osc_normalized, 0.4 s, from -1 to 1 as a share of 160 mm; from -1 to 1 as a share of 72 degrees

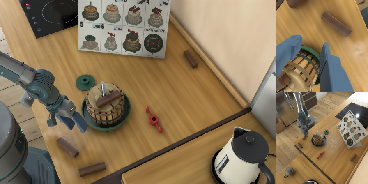R 430 -164 100, 24 -12 -96, -78 57 -26, 46. Base. Camera 520 -807 1166, 14 56 -81, 97 -24 1

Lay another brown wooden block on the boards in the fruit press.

[-0.055, -0.572, -0.102, 0.135, 0.091, -0.452, -0.02, 0.000, 0.000, 0.000]
